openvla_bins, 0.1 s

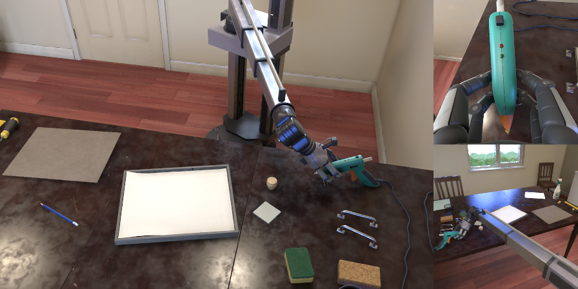R 406 96 1366, 71 55 44, -5 66 -75, 23, tips 18 -22 145, 18 17 148, -18 14 148, -18 -11 148. Camera 1025, -1 -75 -66

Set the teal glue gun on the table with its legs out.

128 128 128 128 128 128 56 128 127 128 128 129 128 128 129 128 128 128 128
